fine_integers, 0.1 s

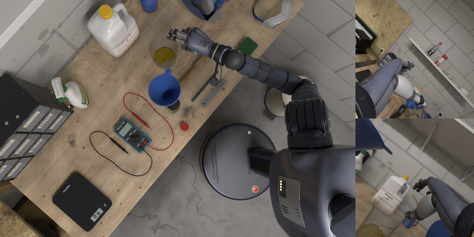R 397 -560 225, 65 -41 -64, 57 -31 76, 68, tips 15 5 125, 23 88 126, 6 88 125, -10 40 66, -21 39 59. L 359 53 690, 6 -99 -8, -100 -6 -7, 96, tips 15 12 123, 21 -106 124, 4 -106 125, -13 -107 122, -28 -104 102. Camera 436 -205 1198, -2 -7 -100, -100 8 1
39700,-56041,22502,20071,11673,5011,6795,1467,534,12486,2345,8826,12574,622,8832,12539,-1010,4044,6609,-2145,3928,5934,35887,5275,68960,12834,-12937,12651,9600,1502,1195,12310,2112,-10563,12425,397,-10616,12531,-1256,-10692,12153,-2815,-10436,10223

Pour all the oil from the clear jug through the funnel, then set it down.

40186,-57347,22282,21675,10507,5547,6784,1454,531,12485,2332,8756,12572,615,8777,12542,-1023,4054,6625,-2082,3930,5937,35907,5260,68955,12829,-12939,12649,9600,1501,1195,12310,2112,-10563,12425,397,-10616,12531,-1257,-10692,12154,-2815,-10436,10223
